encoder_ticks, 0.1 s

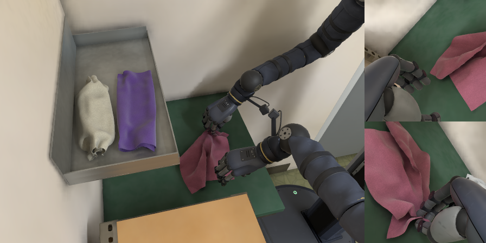R joints -16 27 -8 108 17 -45 -1, 425 -279 28, 12 -10 -99, 95 29 9, 1, tips 15 39 124, 21 56 126, 4 55 125, -13 56 122, -28 58 109. L joints 61 14 -103 100 16 -71 87, 458 -60 103, 5 -1 -100, -95 30 -5, 46, tips 15 -16 124, 21 -77 126, 4 -78 126, -13 -78 122, -28 -80 110. Torso joints 916. Camera 713 286 818, -18 -62 -76, -96 28 -1
1860,2360,1961,3282,2236,1537,2037,1,15,39,124,21,56,126,4,55,125,-13,56,122,-28,58,109,2738,2211,874,3186,2231,1241,3043,46,15,-16,124,21,-77,126,4,-78,126,-13,-78,122,-28,-80,110,916

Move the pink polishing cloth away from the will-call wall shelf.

1861,2356,1960,3282,2225,1538,2037,12,15,32,124,22,62,126,4,61,125,-13,62,122,-28,63,109,2738,2211,874,3186,2231,1241,3043,47,15,-16,124,21,-77,126,4,-77,126,-13,-78,122,-28,-80,109,916
